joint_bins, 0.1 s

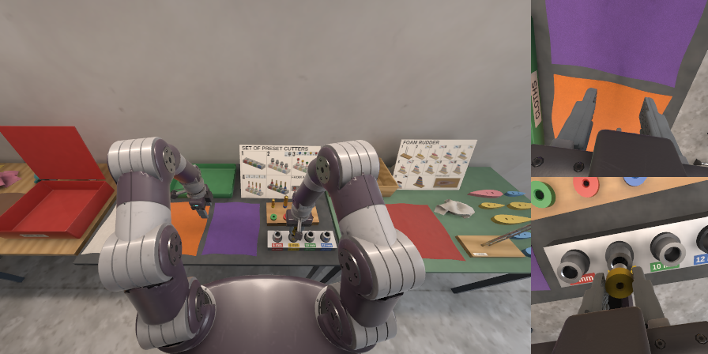R joints -12 19 34 112 -1 15 13, 359 -128 129, 1 0 -100, 0 -100 0, 31. L joints 11 23 27 99 1 31 -102, 431 258 168, 0 -1 -100, -100 1 0, 52. Torso joints 783. Base. Head 0 48. Camera 22 1 838, 67 0 -74, 0 -100 0

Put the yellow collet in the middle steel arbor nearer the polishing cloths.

128 129 129 128 128 127 128 0 128 128 128 128 128 128 128 141 128 128 128 128 128 128
